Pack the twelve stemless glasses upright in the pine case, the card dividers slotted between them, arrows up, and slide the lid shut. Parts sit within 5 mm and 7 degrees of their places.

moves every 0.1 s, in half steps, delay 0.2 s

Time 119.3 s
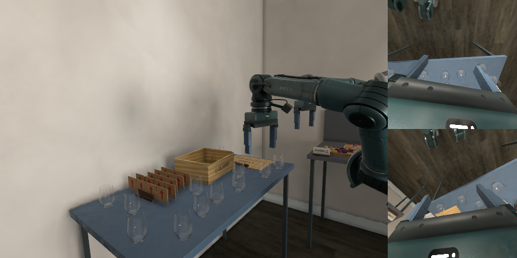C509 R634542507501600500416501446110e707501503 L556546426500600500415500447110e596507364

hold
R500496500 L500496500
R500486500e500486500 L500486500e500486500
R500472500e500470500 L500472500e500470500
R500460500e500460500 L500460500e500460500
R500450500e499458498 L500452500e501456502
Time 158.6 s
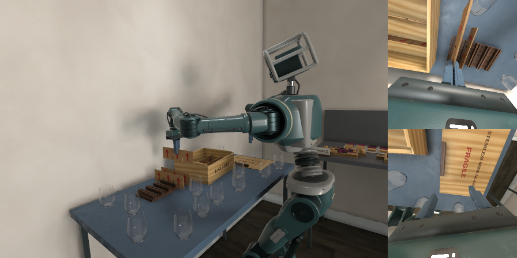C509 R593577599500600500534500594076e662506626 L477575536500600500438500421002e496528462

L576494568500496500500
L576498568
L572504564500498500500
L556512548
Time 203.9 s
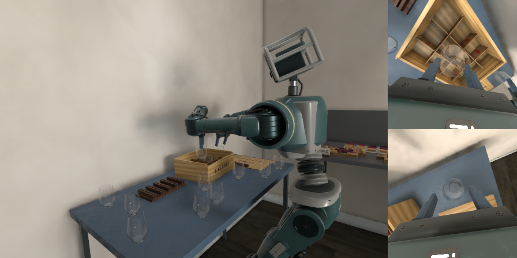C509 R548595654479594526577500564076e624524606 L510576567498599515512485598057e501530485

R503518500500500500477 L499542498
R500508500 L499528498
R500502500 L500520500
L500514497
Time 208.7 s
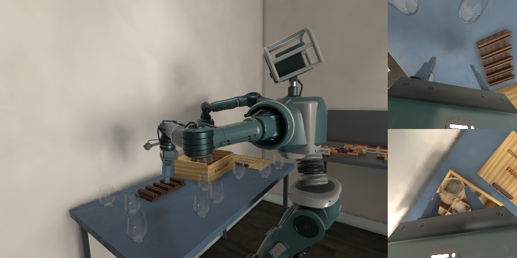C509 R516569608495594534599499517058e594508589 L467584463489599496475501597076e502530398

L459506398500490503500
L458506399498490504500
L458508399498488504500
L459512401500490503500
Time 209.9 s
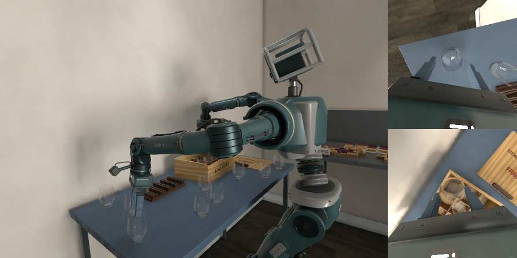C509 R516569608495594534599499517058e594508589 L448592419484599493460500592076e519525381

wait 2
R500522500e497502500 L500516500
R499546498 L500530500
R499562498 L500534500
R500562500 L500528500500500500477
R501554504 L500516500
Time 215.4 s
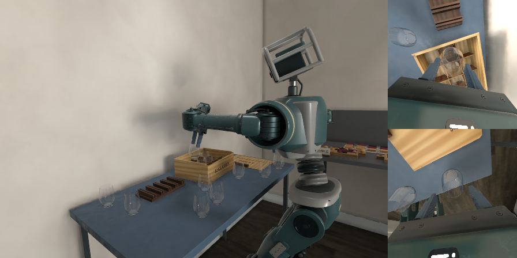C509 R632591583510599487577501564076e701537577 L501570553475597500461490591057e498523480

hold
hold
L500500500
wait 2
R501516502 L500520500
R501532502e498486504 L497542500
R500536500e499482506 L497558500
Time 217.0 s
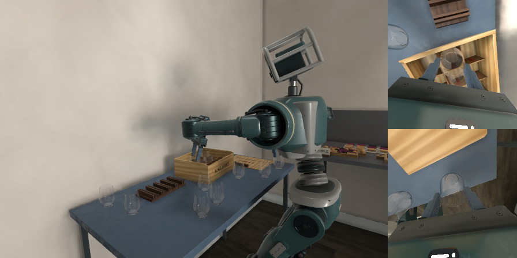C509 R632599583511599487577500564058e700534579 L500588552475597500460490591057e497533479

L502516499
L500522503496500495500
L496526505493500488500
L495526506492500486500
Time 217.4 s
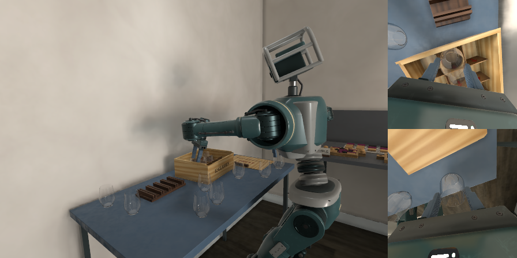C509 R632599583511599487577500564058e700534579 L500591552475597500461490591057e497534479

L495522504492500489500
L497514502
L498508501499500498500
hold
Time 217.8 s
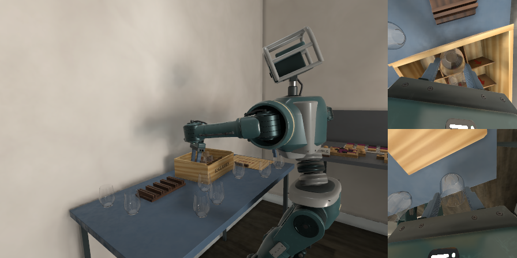C509 R632599583511599487577500564058e700534579 L499596553483598495460497592057e499537482

L500502500
hold
hold
R500480500 L500502500500500500510
R497456500 L500502500500500500507
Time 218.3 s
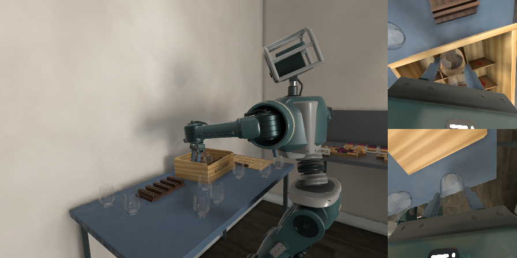C509 R632599583510599487577500564058e700534579 L499598553484599494460499592057e500538482

R492432499500498500500 L500500500
R484414499500494500500 L500492500
R468408501500488500500 L500476500
R451414501500484500500 L499456498
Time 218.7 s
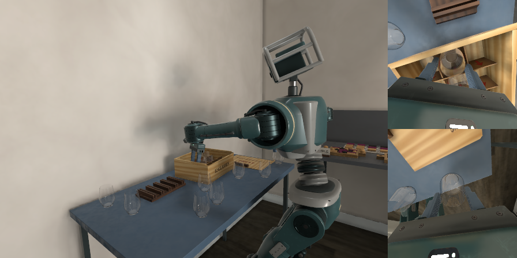C509 R631588583510599487576500564058e700534579 L499598553484599494460499592064e500538482

R431428504500476500500 L494434492
R416448505499472498500 L486422481500502500512e485454479
R404466504500468500500 L468432457498504501500
R400480502500466500500e392442555 L450454433498506504500
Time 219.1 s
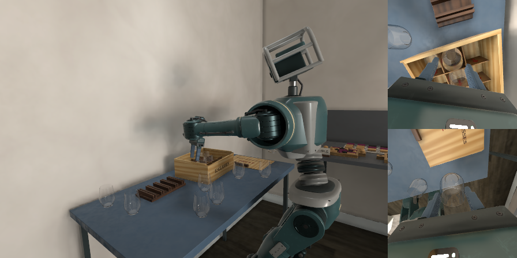C509 R619571584512599489566500575058e690528589 L498587552484599494460499592064e499534481

R398488504500466500500e392444543 L439478418498506504500
R396492505501466502500 L434494412498508504500
R398494504501464502500 L434506412498508504500
R398494504500464503500 L436508413498506504500
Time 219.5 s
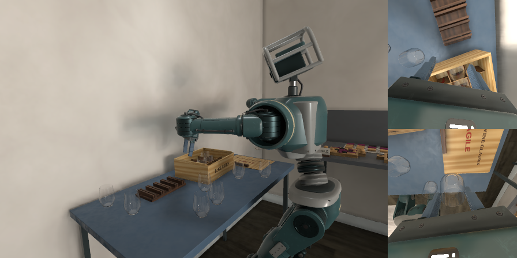C509 R598567585516598492545500589058e666515602 L487578537481598494464499593076e492527468

R396494505498464501500 L434510412498506504500
R395494506500464500500 L434510412498508504500
R398494506501466502500e398482491 L436512413496508505500e498496417
R398494506501466502500 L436510413498506507500
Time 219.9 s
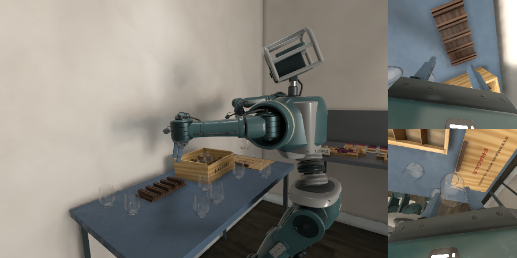C509 R575566586517598496520501598058e642509605 L473580518478597494470499595076e488529449

R400498507501466502500 L436508413499506506500
R406504505501468502500 L437512412498508504500
R426512505501474502500 L434510412498508504500
R452518506501482502500 L434510412498506504500
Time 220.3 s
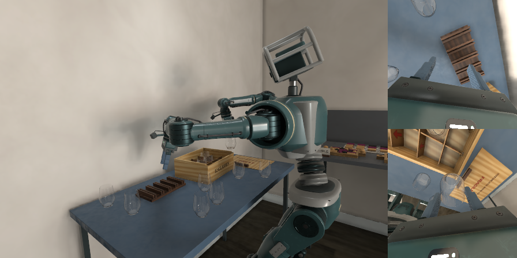C509 R556565586517598500498500600058e620507602 L461582502474596494474499597076e489529431

R478518504 L436510413499506506500
R494514502500498500500 L437510415499506506500
R501508502 L437512415499506506500
L439518418498506504500
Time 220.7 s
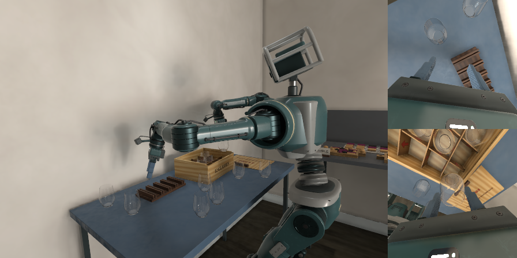C509 R544569587516599503484500599058e609509599 L445585480470595495480499598076e493529416

L454524437498506504500e511498474
R500500500 L469526458
L486522481500502503500
L498516494
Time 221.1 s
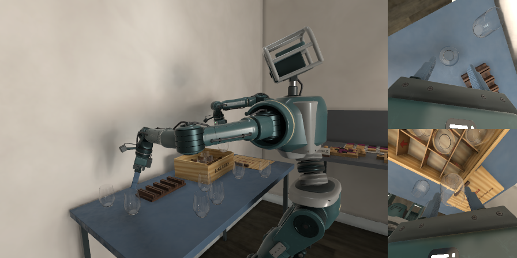C509 R544569587516599503484500599058e609510599 L434588466467594495484500599076e496530408

L500508500
hold
hold
hold
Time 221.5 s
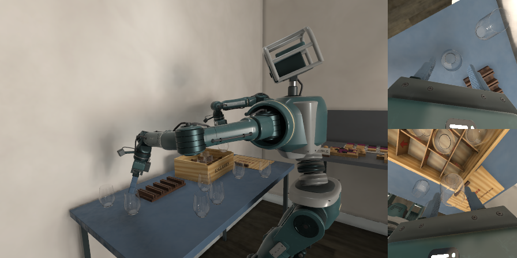C509 R544569587516599503484500599058e609510599 L432592463466594495485500599076e497530407

hold
R501520502 L501510502
R501544502 L500520500
R501560502 L500528500
R501560502 L498530501
R506554501 L499526498
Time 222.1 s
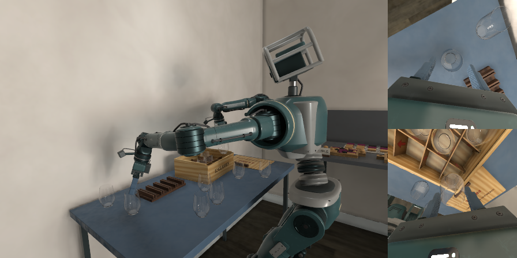C509 R545574587517599503484500599058e609512599 L433594463466594495485500599076e497531407

R510544500 L500518500500500500477
R507532500 L500508500
R503528500
R498528501
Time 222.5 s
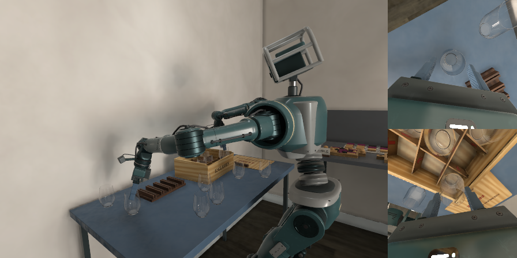C509 R546585587517599503484500599058e609517600 L432599463466594495485500599070e496532408

R497530500e493506498
R497530500
R497526500 L500500500500500500494
R500522500
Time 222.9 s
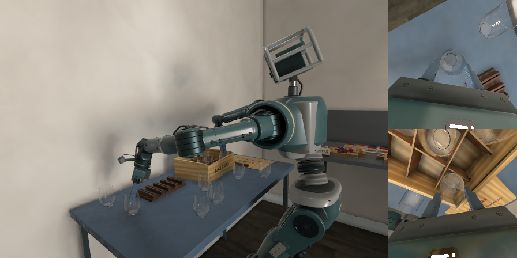C509 R546591588517599502484500599058e608520600 L432600463466594495485500599058e496532408

R500516500
R500512500
R500506500
R500502500
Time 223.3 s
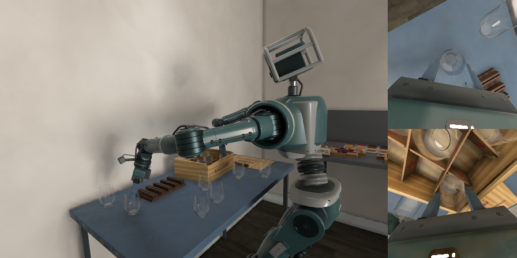C509 R546597587517599503484500599058e607522600 L432600463466594495485500599057e496532408

hold
hold
R500500500500500500510 L502482503
R500500500500500500506 L506464511
L519452536
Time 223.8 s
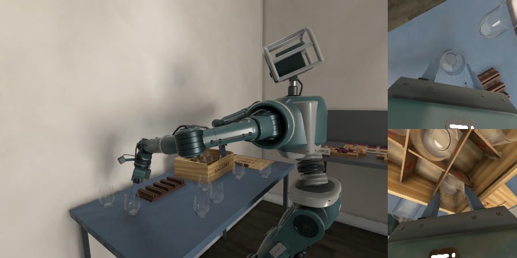C509 R546598587517599503484500599058e607523600 L432600463466594495485500599057e496532408

R502494499 L534450562
R500474500 L542454581
R502454499 L546462588
R504434489501502502500 L548466591e479486555
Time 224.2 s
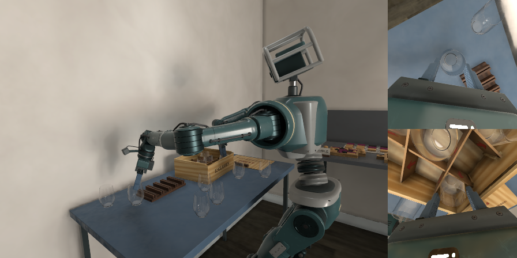C509 R546597587517599503483500599064e607522600 L436591471466594495485500599057e495531410

R512428476501506504512 L548470591
R524444445499510506500 L549470593
R535474419499516508500 L549470593
R540498403498518511500 L548470591
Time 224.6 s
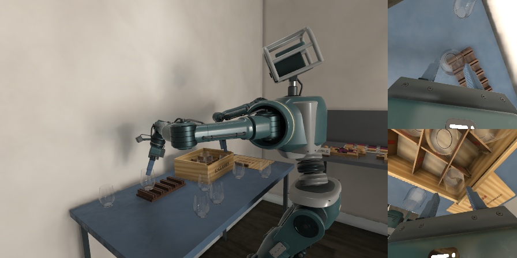C509 R547585585515599503485499599068e610516601 L446583490466594495485500599057e491528422

R542512399498520511500 L548472591
R542524399498520511500e504498502 L549472593
R541532407498518511500e493500498 L548470591
R530536430499514508500 L548470594
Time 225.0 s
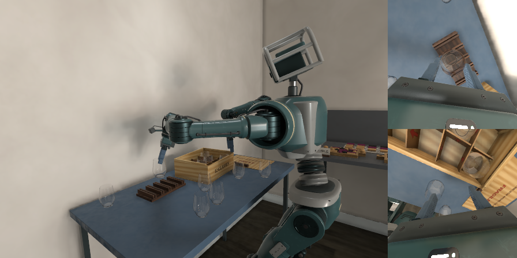C509 R555582565507600501498499600076e615514602 L457577510466594495485500599057e488527439

R518538457498510504500 L549472593e514480586
R507530480 L549472593
R502518493 L548470591
R500508500 L549472593
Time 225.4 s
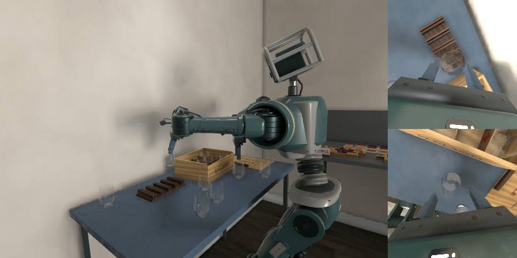C509 R562590550501600500509500600076e613515601 L468571531466594495485500599057e490524458

L549476593
L548484591
L543496585
L532514563
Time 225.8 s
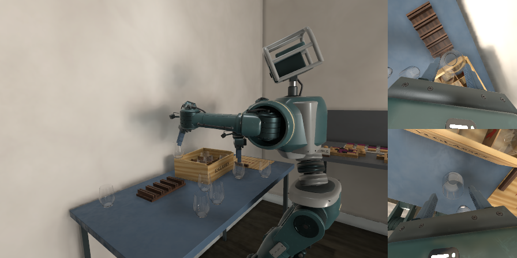C509 R562592549501600500509500600076e612517601 L478565551467594495485500599057e497521479

L519528536
L508528514
L501518504
L500508500
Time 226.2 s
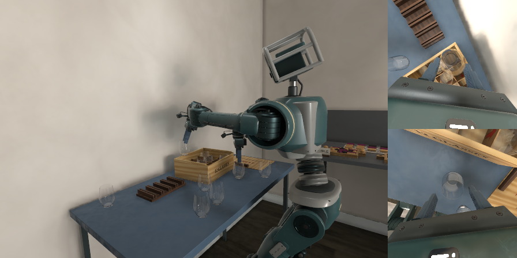C509 R562592549501600500509500600076e612517601 L485567565466594495485500599057e506522492

hold
hold
hold
hold
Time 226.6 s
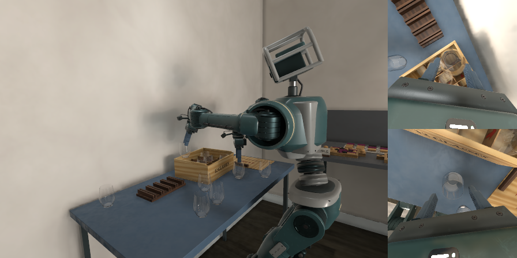C509 R562592549501600500509500600076e612517601 L486570565466594495485500599057e506523493

R501516502 L499520498e498500497
R501530502 L499542498e496512495
R500532500 L497558500
R500526500501500502477 L498562501
L496554498
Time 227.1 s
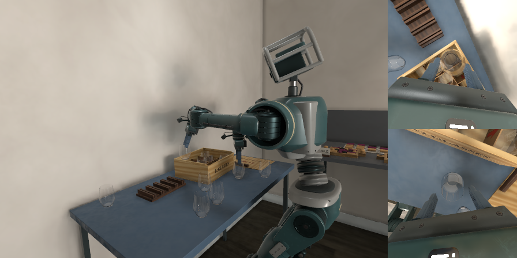C509 R562595550501600500509500600076e612519601 L485574565466594495485500599057e506524492

R502504499500500500500 L493542498
R500500500 L494534499
L497528500
L501528502
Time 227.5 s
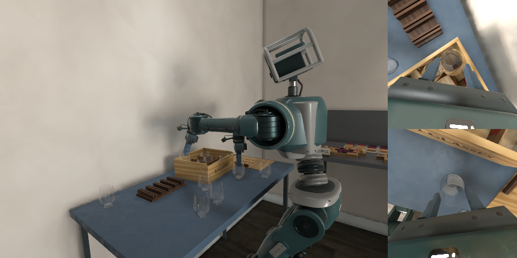C509 R562599550501600500509500600058e611521601 L485586565466594495485500599057e506530492

R500500500500500500493 L503530500
L503530500
L502528499
L500522500
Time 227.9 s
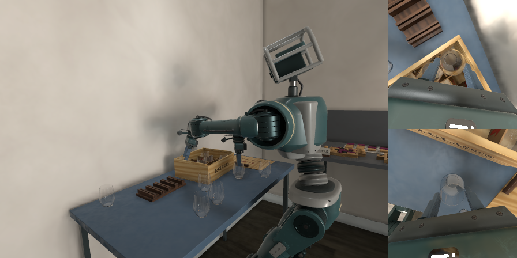C509 R562599550501600500509500600058e611521601 L485593565466594495485500599057e506534492

L500516500
L500510500
L500506500
hold
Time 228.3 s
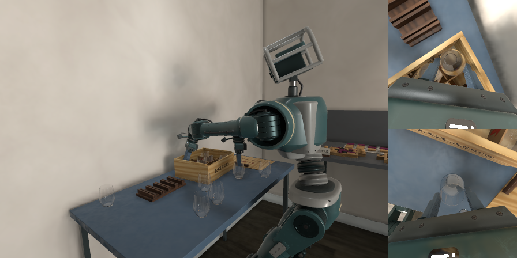C509 R562599550501600500509500600058e611521601 L485597565466594495485500599057e507537493

hold
L500502500500500500510
L500502500500500500507
hold
hold
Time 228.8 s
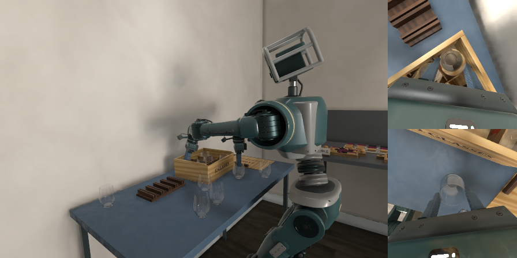C509 R562599550501600500509500600058e611521601 L485598565466594495485500599059e507537493

hold
L500496500
L500484500
L500464500
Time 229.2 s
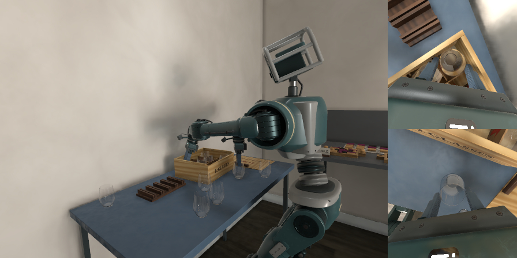C509 R562599550501600500509500600058e611521601 L485599565466594495485500599064e507537493

L502442496
L503420488
L507418462499502496512e467454462
L512436432500504493500
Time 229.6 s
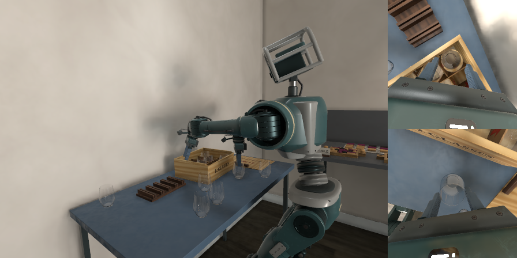C509 R562599550501600500509500600058e611521601 L485589564466594495485500599064e506534492

R500490500 L514464408500506490500
R500472500 L517486395500508490500
R498448501 L519502388499508488500
R497424502 L521512387499506488500
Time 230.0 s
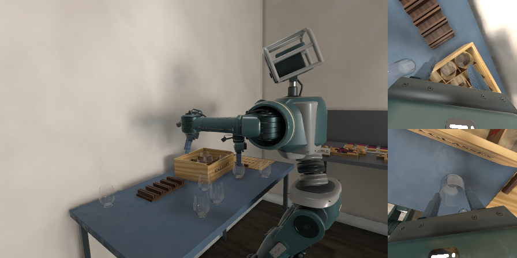C509 R562598550501600500509500600058e611520602 L487577552470595497488500599076e497527478

R492410506502500499500 L521516390499506488500e475506392
R486404511 L519516388499508488500
R475408521503500498500 L519514388499508488500
R461416531505500496500e491456484 L521516387499506488500
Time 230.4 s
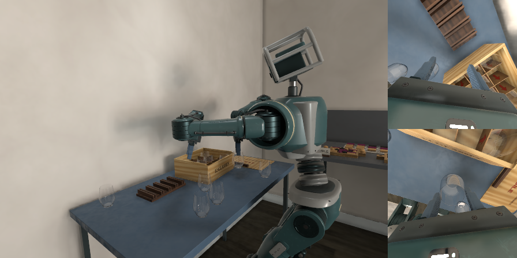C509 R561581551501600501509499600058e614513601 L492579525478597499494500600076e489528455

R445438543506500495500e478464481 L521514390499506488500
R431464554508500494500 L519516388499508488500
R425486560508500494500 L519516388499508488500
R425498560509500496500 L521514390497506490500
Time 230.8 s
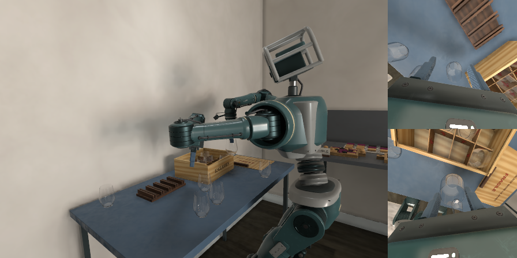C509 R553566557503600503509496599058e612504598 L495581504484599499499500600076e489530431

R437510552508500497500 L521514390498506491500
R453520537506500498500 L521514390500508490500
R474524522504500499500 L521516390499508488500
R492520509 L519518394499506488500
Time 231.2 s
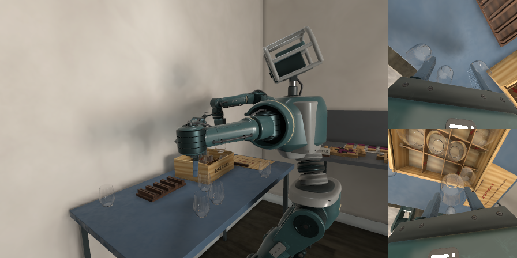C509 R537565570508599509509490599058e602505594 L500584477492600500505500600076e498530405

R498514501 L518522407498506491500
R500506500 L512526432501504494500
L506526461499502496500
L502520483
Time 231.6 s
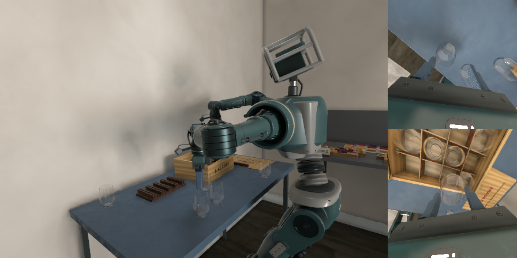C509 R535569572508599511509489599058e600507593 L504588456499600500510500599076e515526384

L500512497
hold
hold
hold
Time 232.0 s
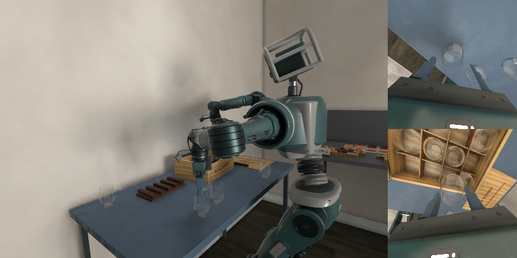C509 R534569572508599511509489599058e600507593 L505592453501600500511500599076e520525380

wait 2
R500522500 L500516500
R501544502 L498530501
R501560502 L498532501
R500562500 L500526500500500500477
R503554498
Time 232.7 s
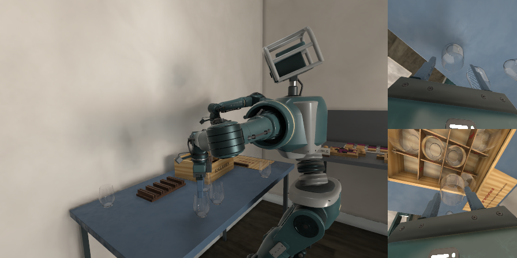C509 R535572572508599511509489599058e599509593 L505594453501600500511500599076e519525381

R506542495 L501504502
R505528496
R502520499
R499516498
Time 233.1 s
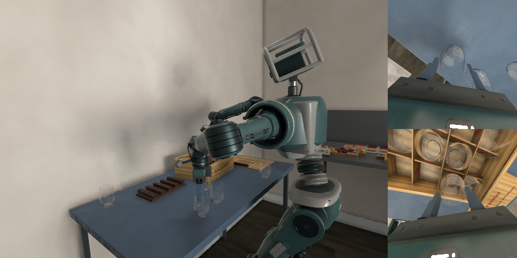C509 R535585571508599511509489599058e599515594 L505599453501600500511500599059e518526381

R498514497 L500500500500500500493
R498514497
R500516500
R502520503494500505500 L500500500500500500504
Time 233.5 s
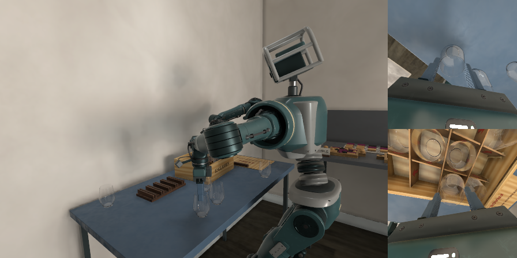C509 R535589571508599511509489599058e598517594 L505599453501600500511500599058e518526381

R503526508487500510500
R503526508486500511500
R505520506489500508500
R502514503494500505500
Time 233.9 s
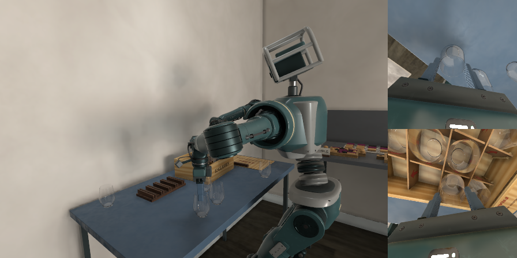C509 R535594572505600506509494599058e600520596 L505599453501600500511500599058e518526381

R500510500
hold
hold
hold
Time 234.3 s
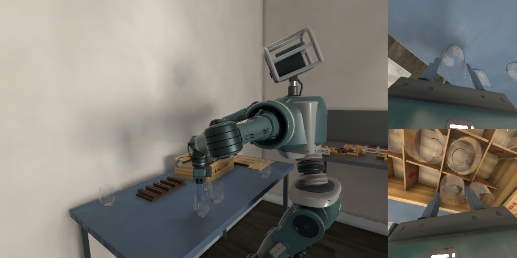C509 R536597572501600500509500600058e603523598 L505599453501600500511500599058e518526381

R500502500500500500510 L500480500
R500502500500500500506 L501454502
R501500502 L503426508
R501494502 L502410516502500499500
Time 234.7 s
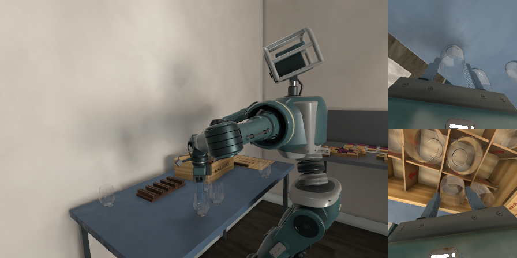C509 R536598572501600501509499600065e603523598 L505596453501600500511500599058e518526381

R500478500 L505404534
R500462500e506476501 L510408550502500499500
R504452502e508468501 L514424572502500499500
R510450507e506480501 L517444590503500498500e420498587
